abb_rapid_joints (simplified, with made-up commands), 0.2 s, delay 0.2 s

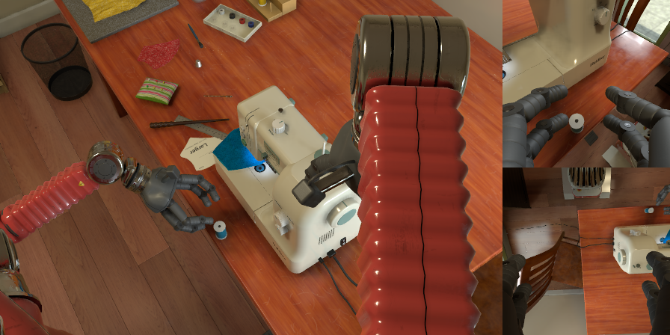R joints 143 7 -113 66 141 -99 -37, 470 -12 590, 0 0 -100, 0 100 0, 126, tips 18 -74 147, 18 74 147, -18 74 147, -18 -74 147. L joints -25 35 25 125 -103 65 -131, 387 336 140, 59 -54 -61, -66 -75 3, 40, tips 18 28 147, 18 -28 147, -18 -28 147, -18 28 147. Torso joints 467. Camera 255 -187 1098, 24 49 -84, 86 -51 -6
T_ROB_R: MoveAbsJ [143.3,6.7,-113.1,66.5,141.5,-99.1,-36.9], v10, fine, tool0;
T_ROB_R: g_MoveTo 126.1;
T_ROB_R: Set_thumb [18.4,-73.8,146.7];
T_ROB_R: Set_index [18.4,73.6,146.7];
T_ROB_R: Set_middle [-18.4,73.6,146.7];
T_ROB_R: Set_ring [-18.4,-73.6,146.7];
T_ROB_L: MoveAbsJ [-24.6,34.9,25.4,125.1,-102.8,64.6,-131.4], v10, fine, tool0;
T_ROB_L: g_MoveTo 40.2;
T_ROB_L: Set_thumb [18.4,28.0,146.8];
T_ROB_L: Set_index [18.4,-28.2,146.7];
T_ROB_L: Set_middle [-18.4,-28.2,146.7];
T_ROB_L: Set_ring [-18.4,28.2,146.7];
Set_torso [466.7];

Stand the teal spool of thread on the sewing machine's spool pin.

T_ROB_L: MoveAbsJ [-23.6,32.0,21.2,117.7,-101.6,59.9,-142.3], v150, fine, tool0;
T_ROB_L: g_MoveTo 40.9;
T_ROB_L: Set_index [18.4,-28.1,145.9];
T_ROB_L: Set_middle [-18.4,-28.1,145.9];
T_ROB_L: Set_ring [-18.4,28.0,145.9];
